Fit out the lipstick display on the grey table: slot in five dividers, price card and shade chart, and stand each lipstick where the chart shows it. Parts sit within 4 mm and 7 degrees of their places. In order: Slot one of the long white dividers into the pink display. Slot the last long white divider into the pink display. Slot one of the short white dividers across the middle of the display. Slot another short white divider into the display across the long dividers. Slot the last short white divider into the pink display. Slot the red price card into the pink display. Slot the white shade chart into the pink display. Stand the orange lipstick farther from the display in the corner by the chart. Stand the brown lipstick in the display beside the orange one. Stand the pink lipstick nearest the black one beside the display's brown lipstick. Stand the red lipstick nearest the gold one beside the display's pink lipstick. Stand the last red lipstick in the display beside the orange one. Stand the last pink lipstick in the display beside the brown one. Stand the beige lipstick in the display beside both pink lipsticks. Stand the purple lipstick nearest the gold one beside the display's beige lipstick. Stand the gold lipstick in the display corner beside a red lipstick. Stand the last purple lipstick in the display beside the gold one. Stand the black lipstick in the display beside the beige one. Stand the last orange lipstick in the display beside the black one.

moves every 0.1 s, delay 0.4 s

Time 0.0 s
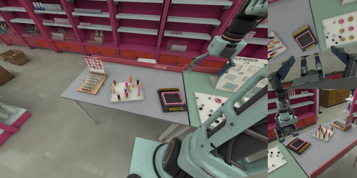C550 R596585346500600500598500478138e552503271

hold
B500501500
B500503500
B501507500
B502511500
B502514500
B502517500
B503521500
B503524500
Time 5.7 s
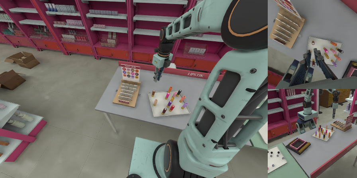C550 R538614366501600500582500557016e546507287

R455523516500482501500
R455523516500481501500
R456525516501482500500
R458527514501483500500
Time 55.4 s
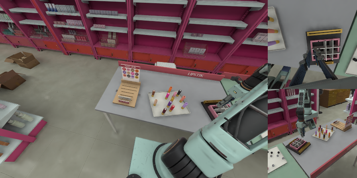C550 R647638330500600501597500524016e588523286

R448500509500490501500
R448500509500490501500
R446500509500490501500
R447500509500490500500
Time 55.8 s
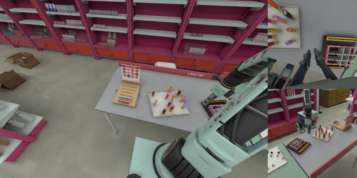C550 R621638335500600501592500540016e574514284

R447500509499490500500
R448500509499490501500
R448500508500490501500
R448500508500490501500
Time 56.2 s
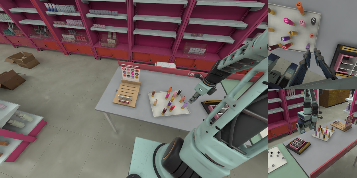C550 R601638338500600501585500552016e566510283

R446500509500490501500
R446500510500491501500
R446500509500490501500
R447500508500490500500
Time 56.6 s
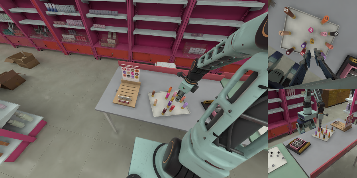C550 R575638342500600500575500566016e556507282

R447500509500490500500
R446500509500490501500
R448500509500490501500
R448500509500490501500
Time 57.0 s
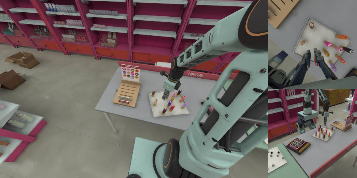C550 R554638346500600500566500575016e551506283

R446500509500490501500
R447500509501490501500
R448500508501491501500
R447500508500490500500
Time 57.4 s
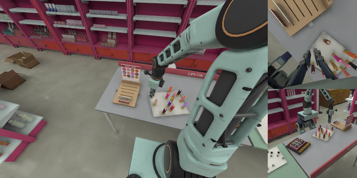C550 R528638350500600500552500586016e543508288

R447501509500490500500
R448506509500490501500
R452511508500491501500
R464517506501493500500
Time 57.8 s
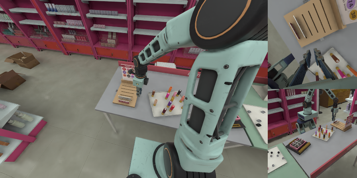C550 R504638354501600500538500592016e536511295

R478521503501496500500
R490518501
R498512501
R501506500
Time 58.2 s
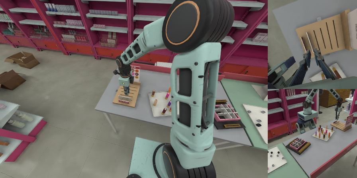C550 R486642357501600499527500596016e530516302

hold
hold
hold
R499508500
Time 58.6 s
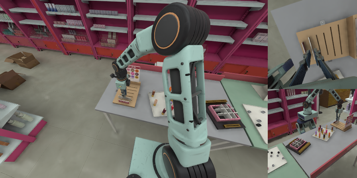C550 R482649357501600500524500597016e525521308

R498517501
R497520501
R497517501
R499511500
hold
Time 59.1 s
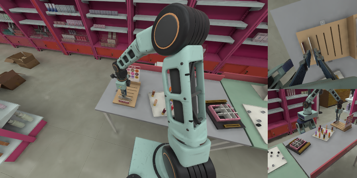C550 R482650358500600500524500597016e525521309

hold
R500500500500500500484
R500500500
hold
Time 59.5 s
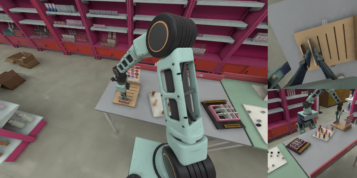C550 R481657358500600500524500597016e523525312

hold
hold
hold
hold
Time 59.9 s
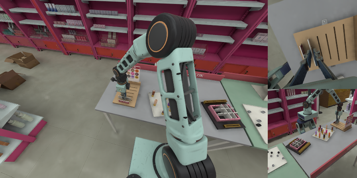C550 R481657358500600500524500597006e523525312

hold
R500491500
R500480500
R502468499
R507459499500501500500
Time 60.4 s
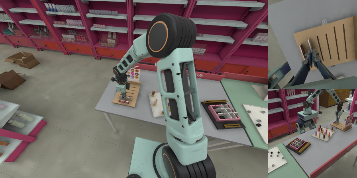C550 R481657358500600500524500597002e523525312

R519458496499504500500
R532463494499507500500
R543476492499509500500
R550489491499510500500
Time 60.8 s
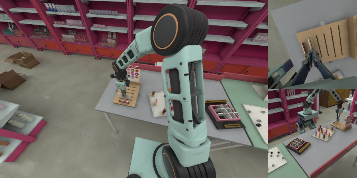C550 R482644358500600501525499597002e527519305

R553497491500511500500
R553499491500511500500
R554500490499511499500
R554500490499511499500
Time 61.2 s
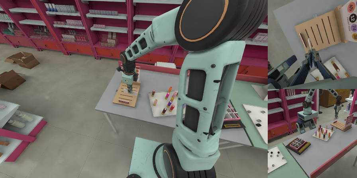C550 R500633354500600500537500593002e535510293

R554500490500511499500
R553500490500511500500
R553500490500511500500
R554500490499511499500
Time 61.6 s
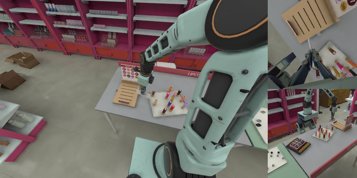C550 R523633350500600500552500585002e542506285

R553499491499511499500
R554500490500511499500
R555500490500511499500
R553500490500510499500
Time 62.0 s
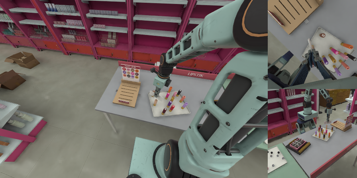C550 R544633346499600500564500577002e545505280

R552500491500510499500
R553500490500511499500
R553500490500511500500
R553500491500511500500
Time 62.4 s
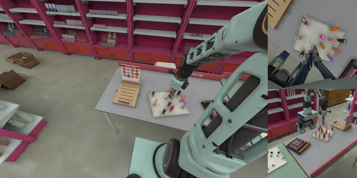C550 R570633341499600500577501563002e552505278

R554500490499511499500
R553500490499511499500
R552500490500511499500
R554500490500511499500
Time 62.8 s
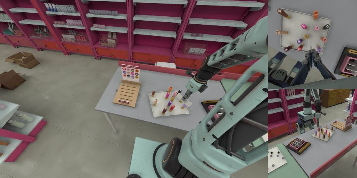C550 R594633337499600500587501549002e560507279

R554500490500511499500
R552500491500511499500
R553500490500511499500
R553500490500510499500
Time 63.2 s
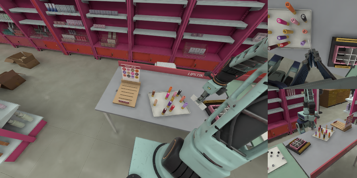C550 R618633332499600500594501534002e569511282

R552503490500510500500
R550507491501511500500
R540513493501509499500
R526517495500505498500
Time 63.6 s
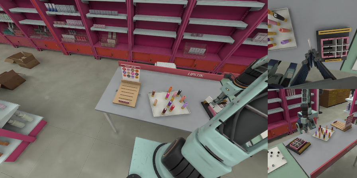C550 R641633328499600499598501518002e581517285

R512515499
R503511500500501499500
R500505500
R499502500
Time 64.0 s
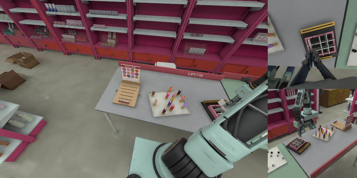C550 R658638325499600500600501505002e592526287

hold
hold
R500504500
R500509500
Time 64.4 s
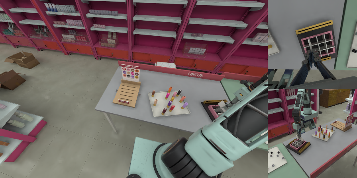C550 R659641325500600500600500504002e593527288

R499513500
R499513500
R501510500
R502506500
R499503500
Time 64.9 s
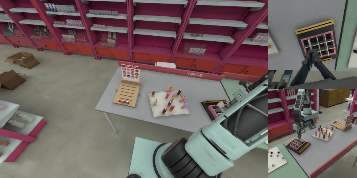C550 R659645325500600500600500504002e594529288

R497501500
R499501500
R502501500
R501502500
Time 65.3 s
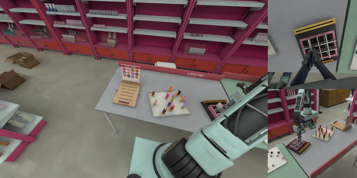C550 R660648325500600500600500504002e595530289

R499501500
R499501500
R500501500
hold
